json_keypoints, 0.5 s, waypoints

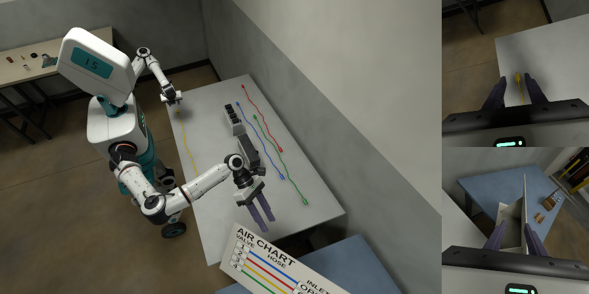R 519 -649 289, 20 -76 -62, -76 -52 39, 48. L 313 347 110, 0 53 -85, 100 -8 -4, 49. Base. Camera 348 -841 1102, 12 58 -81, 94 -32 -9
{"right": {"points": [494.3, -558.3, 363.2, 544.7, -631.8, 275.9, 492.6, -667.1, 302.2]}, "left": {"points": [312.2, 283.4, 212.0, 346.9, 344.2, 108.7, 278.4, 349.7, 111.7]}, "base": [0.0, 0.0, 0.000]}

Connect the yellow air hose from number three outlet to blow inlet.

{"right": {"points": [413.9, -408.3, 298.0, 462.8, -473.3, 203.4, 403.7, -503.9, 218.5]}, "left": {"points": [310.7, 288.2, 195.6, 347.6, 350.2, 93.7, 279.1, 356.5, 96.0]}, "base": [-0.1, 0.0, 0.000]}
